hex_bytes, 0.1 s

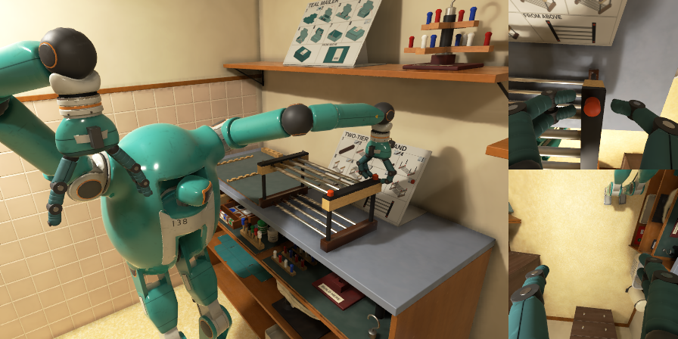R -268 233 491, 0 100 -1, 72 0 69, 126, tips 0 -75 146, 12 74 147, -12 74 147. L 401 449 1025, 0 100 2, 53 2 -85, 44, tips 0 32 130, 12 -30 131, -12 -30 131. Base. Camera 1485, -1 36 93, 100 4 0

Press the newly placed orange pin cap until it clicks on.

8008008008008008000008008008008008008008008008008108038687F57F780199F800800800800800800800800800800800800
